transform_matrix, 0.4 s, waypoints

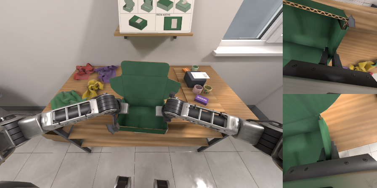R 429 -100 27, 40 0 -91, -1 -100 0, 9. L 422 139 62, 47 -2 -88, 1 100 -1, 13. Base. Head 4 47. Camera 119 6 528, 68 5 -73, 7 -100 0
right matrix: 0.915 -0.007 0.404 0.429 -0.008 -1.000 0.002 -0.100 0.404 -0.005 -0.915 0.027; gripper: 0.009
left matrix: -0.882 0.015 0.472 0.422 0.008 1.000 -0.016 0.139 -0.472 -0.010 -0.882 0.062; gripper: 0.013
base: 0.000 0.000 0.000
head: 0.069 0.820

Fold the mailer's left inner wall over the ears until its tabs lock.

right matrix: 0.913 0.005 0.407 0.429 0.004 -1.000 0.005 -0.102 0.407 -0.003 -0.913 0.023; gripper: 0.006
left matrix: -0.882 0.018 0.471 0.433 0.017 1.000 -0.007 0.140 -0.471 0.002 -0.882 0.043; gripper: 0.028
head: 0.070 0.818
